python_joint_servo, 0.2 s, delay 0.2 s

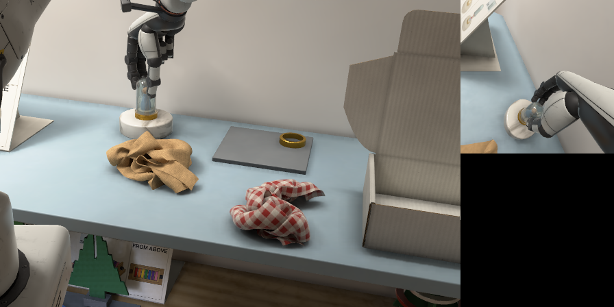R joints 21 52 61 23 53 -82, 823 -174 114, 0 1 -100, 91 42 0, 43, tips 22 34 177, 34 97 179, 9 98 179, -14 61 79, -31 60 72. Torso joints 549. Camera -462 -235 531, 91 -10 -41, -8 -99 6
arm.servo_j([0.368, 0.915, 1.066, 0.410, 0.929, -1.425])
arm.gripper.move(0.043)
arm.move_thumb(0.022, 0.034, 0.177)
arm.move_index(0.034, 0.097, 0.179)
arm.move_middle(0.009, 0.098, 0.179)
arm.move_ring(-0.014, 0.061, 0.079)
arm.move_little(-0.031, 0.060, 0.072)
torso.move(0.549)

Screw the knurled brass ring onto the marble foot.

arm.gripper.move(0.050)
arm.move_thumb(0.022, 0.030, 0.176)
arm.move_index(0.033, 0.102, 0.178)
arm.move_middle(0.009, 0.102, 0.178)
arm.move_ring(-0.014, 0.061, 0.085)
arm.move_little(-0.031, 0.057, 0.080)
